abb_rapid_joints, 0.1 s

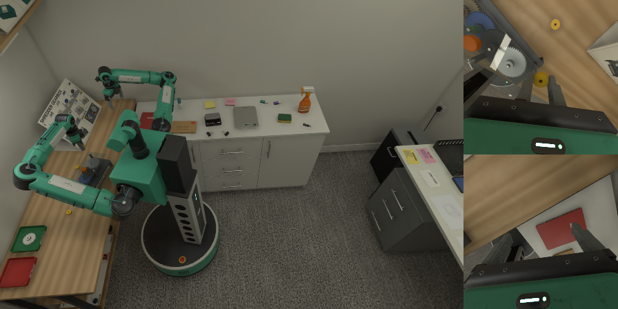R joints 114 79 -90 111 -77 111 -141, 456 -463 215, 1 0 -100, -8 -100 0, 110. L joints 118 5 -101 91 118 -82 122, 503 -95 183, 0 0 -100, 65 -76 0, 26. Torso joints 519. Base. Camera -552 720 1406, 13 -60 -79, -98 -20 0
T_ROB_R: MoveAbsJ [114.5,79.0,-89.7,110.9,-76.7,110.5,-141.3], vmax, fine, tool0;
T_ROB_R: g_MoveTo 110.0;
T_ROB_L: MoveAbsJ [118.3,5.3,-101.4,91.2,117.9,-81.9,121.8], vmax, fine, tool0;
T_ROB_L: g_MoveTo 26.1;
Set_torso [518.8];
Set_base [0.0,0.0,0.0];

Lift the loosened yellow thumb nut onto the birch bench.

T_ROB_R: MoveAbsJ [114.5,79.0,-89.6,110.8,-76.6,110.6,-141.4], vmax, fine, tool0;
T_ROB_L: MoveAbsJ [114.6,3.8,-100.1,82.5,115.1,-85.5,95.9], vmax, fine, tool0;
T_ROB_L: g_MoveTo 0.0;
Set_base [0.0,-0.1,0.0];
